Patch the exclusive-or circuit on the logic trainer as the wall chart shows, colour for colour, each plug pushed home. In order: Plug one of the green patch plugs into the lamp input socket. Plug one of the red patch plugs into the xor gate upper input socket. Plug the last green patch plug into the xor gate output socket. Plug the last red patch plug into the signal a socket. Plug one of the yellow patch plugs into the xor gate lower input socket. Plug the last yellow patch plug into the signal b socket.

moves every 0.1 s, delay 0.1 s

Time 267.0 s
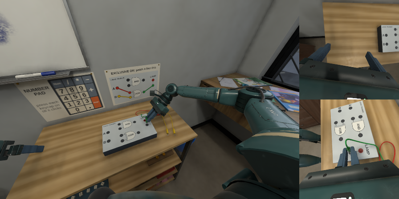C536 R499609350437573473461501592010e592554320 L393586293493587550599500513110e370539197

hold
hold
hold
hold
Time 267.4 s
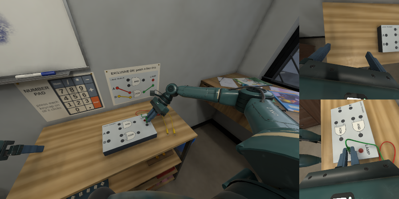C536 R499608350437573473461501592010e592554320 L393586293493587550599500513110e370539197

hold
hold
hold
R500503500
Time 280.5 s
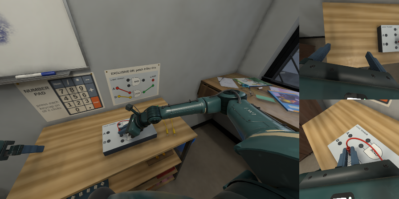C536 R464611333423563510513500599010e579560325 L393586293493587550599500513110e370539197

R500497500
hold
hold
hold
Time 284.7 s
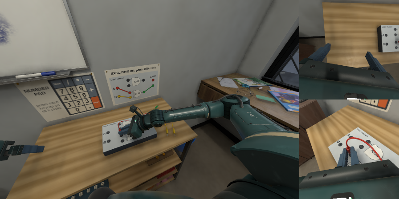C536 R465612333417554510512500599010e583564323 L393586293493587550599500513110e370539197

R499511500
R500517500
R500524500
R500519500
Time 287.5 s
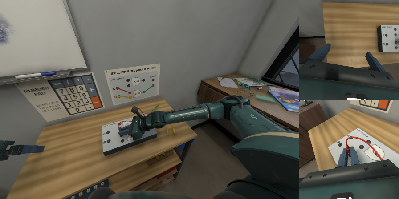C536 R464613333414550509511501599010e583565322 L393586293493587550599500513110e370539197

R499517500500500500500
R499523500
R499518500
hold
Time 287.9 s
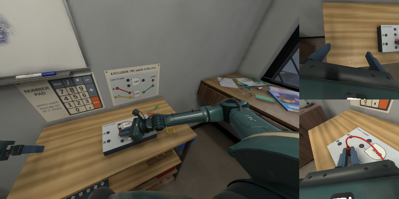C536 R464615333412547509511500599010e583568322 L393586293493586550599500513110e369540197

R500507500
R500498500
R500497500
hold
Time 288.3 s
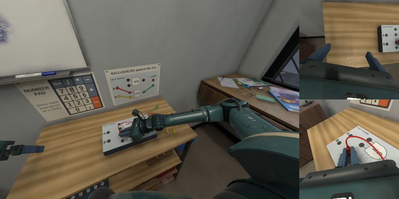C536 R464616333414550509511501599010e583567322 L394586293493587550599500513110e370539197

hold
hold
R501497500500500500511
hold
hold
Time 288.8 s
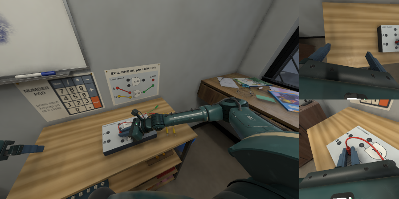C536 R464615333414550509511501599021e583566322 L393586293493587550599500513110e370539197

hold
R501500500
R506496499
R512490500
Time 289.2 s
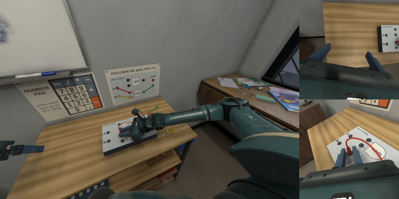C536 R465614333414550509511501599021e584566322 L393586293493587550599500513110e370539197

R521483503
R526477505
R525479507
R521484509
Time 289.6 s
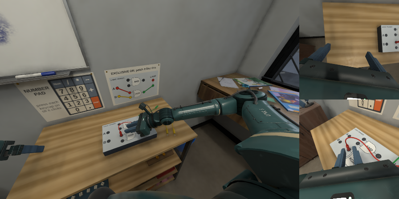C536 R475605335414550509511501599021e592553320 L393586293493587550599500513110e369539197

R520486512500500499500e510468496 Le500501500
R520485514502500498500e514480492
R524484520508500493500e516485488
R529484527515499487500e515483488 Le501497501
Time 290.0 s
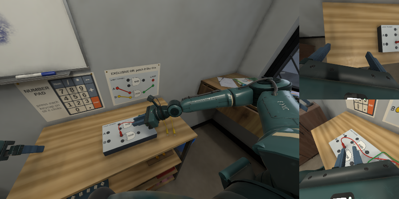C536 R485598341416553512511495599021e599543316 L393586293493587550599500513110e369540197

R528485532520499482500
R526489534521498478504
R524493537521497476500
R522495538520497476500
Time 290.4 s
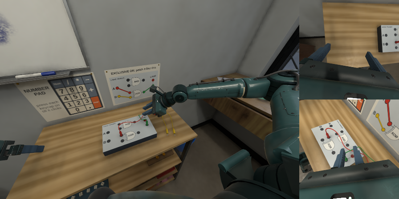C536 R498593356435571528501464593025e600535314 L394586293493587550599500513110e370539197

R520498539518496475500
R519500540517495474500e481484511
R517502539515494473500e475482513
R516505538514494473500e471484514
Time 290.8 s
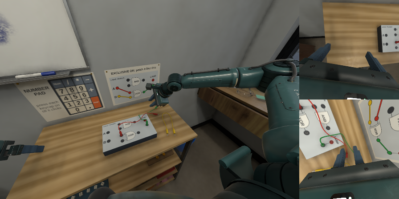C536 R506593372463582543475447581025e592529319 L393586293493587550599500513110e370539197

R514508537512494472500
R513510536511494471500
R511513534509493471500e463503516
R509516531507493471500
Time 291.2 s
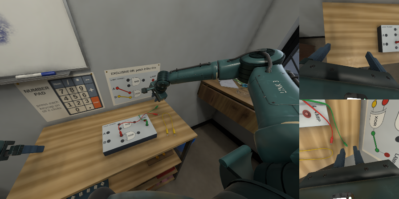C536 R513597388494584554445453569025e578526325 L394587293493587550599500513110e370539197

R508519529505494470500e457513515
R506521525503494470500e455517513
R504525521501494469500e453525511
R502527518500495471500e455529507
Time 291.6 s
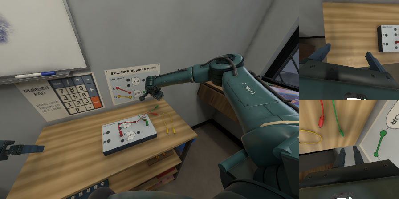C536 R516605400528577558423482561025e558533331 L394586293493587550599500513110e370539197

R501529512499497480500
R500528507499498489500e478525501
R500521503500499495500e490521501
R500512501e497513500
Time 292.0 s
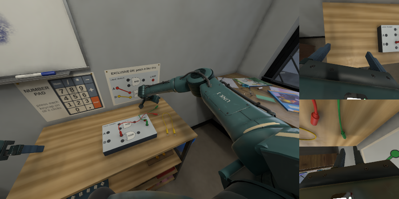C536 R517615403541571557419500559025e548542332 L394586293493587550599500513110e370539197

R500505500e500505500
Re502503500
hold
hold
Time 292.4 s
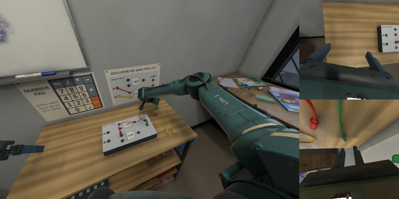C536 R517617403542571557419500559025e548545332 L394586293493587550599500513110e370539197

R501504498
R502510496499501500500
R503512495499502500500
R502512495
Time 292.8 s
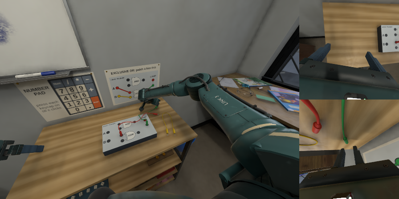C536 R518620402542571556420500560025e548546332 L393586293493587550599500513110e370539197

R501514497500501501500
R501515499
R500512500
R500507500
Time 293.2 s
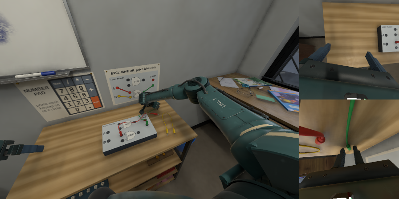C536 R518626401542571556421500561025e547551332 L394586293493587550599500513110e370539197

R500503500
hold
R500501500500500500474
hold
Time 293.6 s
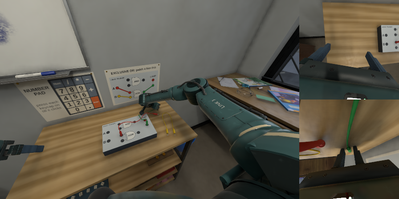C536 R518627401542571556420500561025e547551332 L394586293493587550599500513110e370539197

hold
R499501501
hold
hold
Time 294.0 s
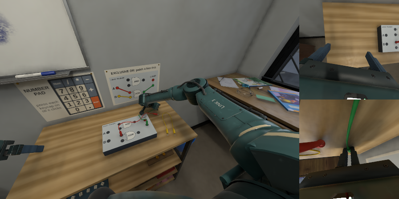C536 R518627401543571556421500561010e547551332 L394586293493587550599500513110e370539197

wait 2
R499491499
R499481498500500501500
R498473494503504506500e511480502
R497472489506508511500
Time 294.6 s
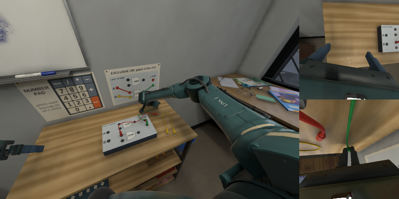C536 R518621400541572556421498561010e549548332 L394586293493587550599500513110e370539197

R495473486508511516500
R494476484508513519500
R493478482508514521500
R492480479508514521500
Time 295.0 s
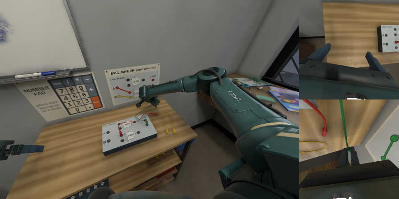C536 R515610394533574559437471572010e557541332 L394586293493587550599500513110e370539197

R491482477508514522500
R490483476506514522500
R489484474505514522500e514495497
R489486472505515522500
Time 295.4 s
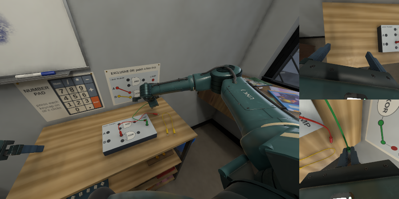C536 R510602383521576562467445577010e567538330 L394586293493587550599500513110e370539197

R488488471504515522500
R488490471503515522500
R487492471502514522500
R487493471502514522500
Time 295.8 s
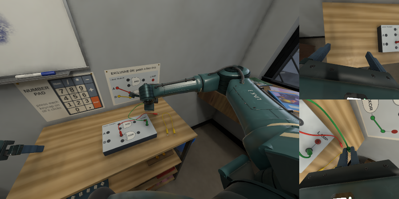C536 R505597371509576564506435576010e572538329 L394586293493587550599500513110e370539197

R486495471501515523500
R486496471500515523500e500506500
R487498472499514523500
R487500473499514523500
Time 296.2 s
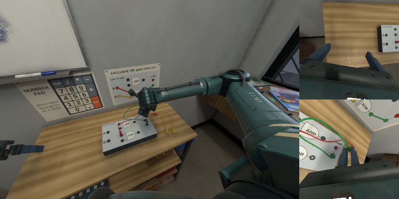C536 R498594358498576565543442569010e573541329 L394586293493587550599500513110e370539197

R488503474498515523500
R488504475497514523500
R489506477496514522500
R489508479495514522500e498517499
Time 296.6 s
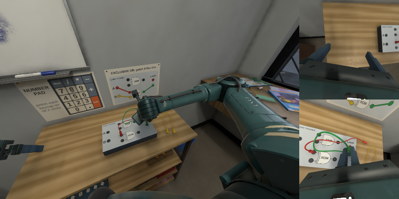C536 R493596346486574565574464557010e573547329 L394586293493587550599500513110e370539197

R490511481495514523500e501518498
R491514484495512522500e503520496
R493519487496509516500
R495522489497505509500
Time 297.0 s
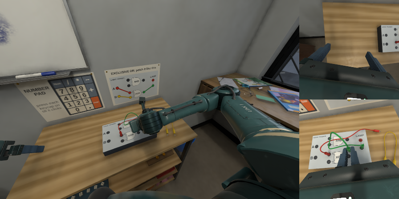C536 R489602339475572565591495541010e573557328 L394587293493587550599500513110e370539197

R497519493
R499511498500500501500
R500505500
R500502500
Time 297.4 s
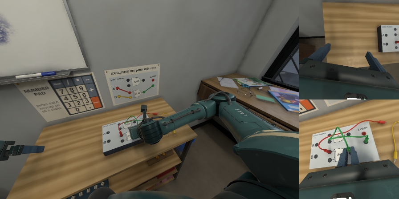C536 R488609336473572564592500539010e572563327 L394587293493587550599500513110e370539197

hold
hold
R501504500
R501507500
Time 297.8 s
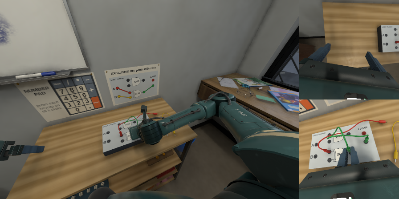C536 R488609336473571564592500539010e572563327 L394587293493587550599500513110e370539197

R501508500
R500507500500500501500
R500509500
R500511500
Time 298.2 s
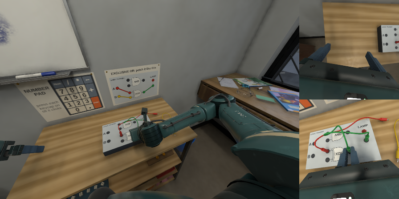C536 R488613336472571564592501539010e573565326 L394587293493587550599500513110e370539197

R500515500e499503500
R500517501
R500517500
hold
